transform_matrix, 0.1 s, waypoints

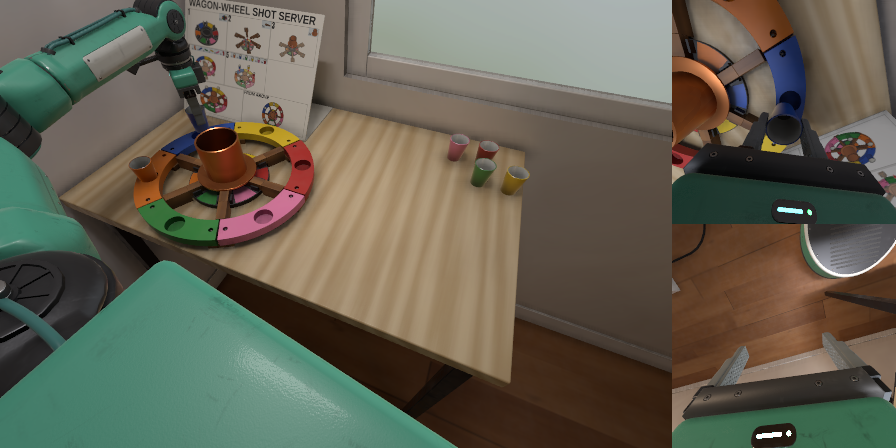R 337 -469 968, 0 0 -100, 0 100 0, 110. L 537 706 895, 1 -1 -100, 50 87 -1, 46. Base. Head 32 50. Camera 118 41 1317, 54 33 -77, 52 -85 0
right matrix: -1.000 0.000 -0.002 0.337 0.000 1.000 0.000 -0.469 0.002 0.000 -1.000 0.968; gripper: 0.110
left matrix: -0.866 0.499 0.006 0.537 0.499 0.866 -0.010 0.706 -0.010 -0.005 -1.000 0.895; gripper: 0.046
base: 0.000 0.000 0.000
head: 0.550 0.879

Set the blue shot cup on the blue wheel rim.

right matrix: -1.000 0.000 -0.002 0.337 0.000 1.000 0.001 -0.469 0.002 0.001 -1.000 0.968
left matrix: -0.867 0.498 0.006 0.531 0.498 0.867 -0.006 0.724 -0.008 -0.002 -1.000 0.894; gripper: 0.036
head: 0.547 0.879
